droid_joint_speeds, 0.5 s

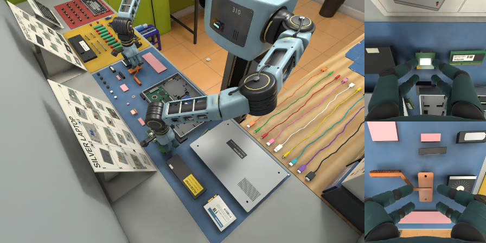R joints 97 77 -116 114 -96 71 -51, 406 -343 43, 0 1 -100, -3 -100 -1, 38, tips 19 -27 112, 19 27 112, -19 27 112, -19 -27 112. L joints 88 23 -110 69 -81 73 -47, 538 134 24, -8 1 -100, -3 -100 -1, 25, tips 19 20 131, 19 -21 131, -19 -21 131, -19 21 131. Torso joints 679. Base. Camera 703 467 750, -33 -44 -84, -78 62 -2

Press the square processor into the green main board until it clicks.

[0.00, 0.00, 0.00, 0.00, 0.00, 0.00, 0.00, 0.66, 0.000, 0.000, 0.000, 0.000, 0.000, 0.000, 0.000, 0.000, 0.000, 0.000, 0.000, 0.000, 0.00, 0.00, 0.00, 0.00, 0.00, 0.00, 0.00, 0.77, 0.000, 0.004, 0.001, 0.000, 0.001, 0.002, 0.000, 0.000, 0.000, 0.000, 0.000, 0.000, 0.000, 0.000, 0.000, 0.000]
